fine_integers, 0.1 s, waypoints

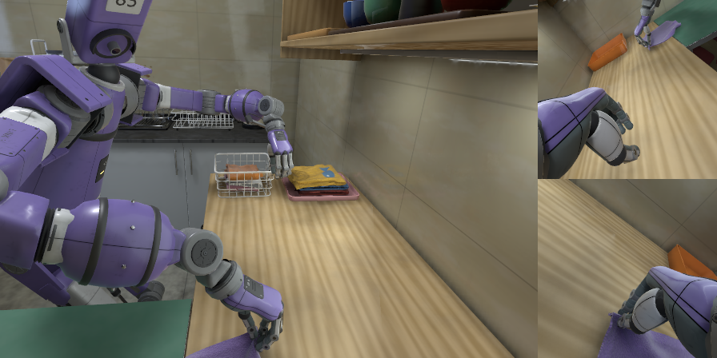R 472 -402 41, 0 -1 -100, 100 0 0, 0, tips 16 38 125, 21 51 126, 5 50 125, -13 47 122. L 537 133 153, 0 0 -100, -32 95 0, 27, tips 15 -26 124, 21 -68 126, 4 -68 125, -12 -68 122. Base. Camera 451 -825 528, 6 92 -38, 100 -5 4
47184,-40175,4087,22157,22242,-79,0,1579,3794,12498,2120,5122,12593,455,5009,12531,-1255,4703,12191,53668,13276,15324,5075,-30997,-19,2718,1532,-2589,12416,2078,-6789,12551,421,-6825,12488,-1248,-6840,12167,0,0,0

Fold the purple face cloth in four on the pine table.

48792,-34753,4081,22285,22135,-57,0,2061,8162,9998,1823,2488,11181,502,3708,11799,-1253,4752,12186,53609,13300,15290,5075,-30996,-9,2780,1518,-2518,12405,2075,-6787,12553,423,-6904,12490,-1267,-6863,12185,0,3,-4
